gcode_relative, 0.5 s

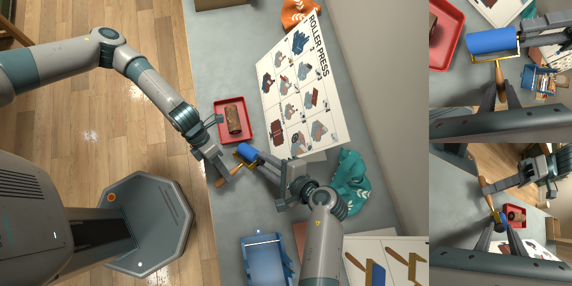R 633 -118 108, -13 69 -71, 35 70 62, 37. L 514 -95 53, 13 -70 -71, 13 -69 71, 23. Base. Camera 458 -199 890, 9 26 -96, 87 -49 -5

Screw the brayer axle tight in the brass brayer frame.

T1 G91 G1 X-0.1 Y0.1 Z-0.3 A-8.6 B-38.8 C45.9 S37.2
T2 G91 G1 X0.0 Y0.0 Z0.0 A0.0 B0.0 C0.0 S0.1
